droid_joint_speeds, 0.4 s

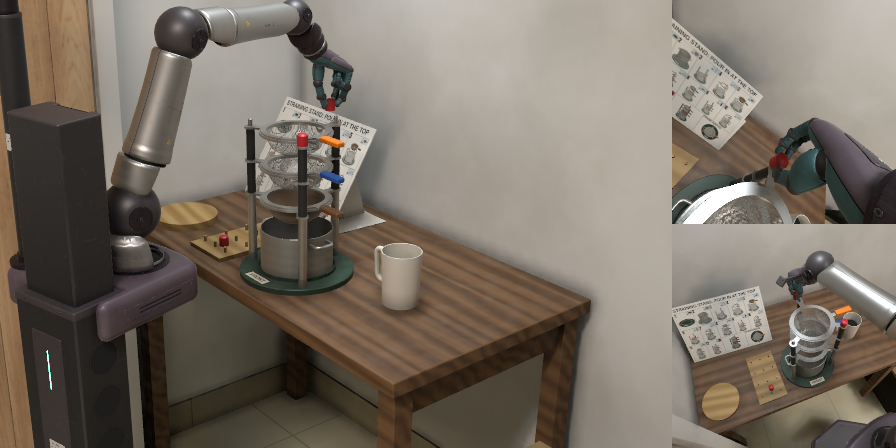R joints 21 20 24 73 -20 52 19, 641 -46 392, 1 0 -100, 97 -23 1, 16, tips 15 31 124, 24 63 126, 6 62 124, -10 43 56, -22 42 51. Torso joints 609. Base. Camera -1103 -1334 937, 75 55 -36, 59 -81 1

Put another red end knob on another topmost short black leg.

[0.03, 0.01, -0.01, -0.02, 0.04, 0.01, -0.06, 0.98, -0.001, -0.009, 0.003, 0.000, 0.002, 0.003, 0.000, 0.002, 0.003, 0.000, 0.000, 0.000, 0.002, -0.003, 0.003, 0.000, 0.000, 0.000, 0.000]
